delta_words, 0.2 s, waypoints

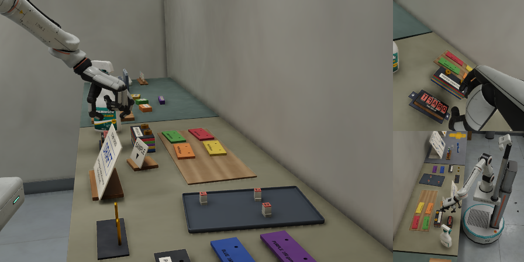R -303 349 1543, 0 100 0, 98 0 21, 32, tips 22 30 160, 22 104 161, 9 62 105, -14 57 93, -31 55 84. Base. Camera 464, -1 25 97, 100 3 0

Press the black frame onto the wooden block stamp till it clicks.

done
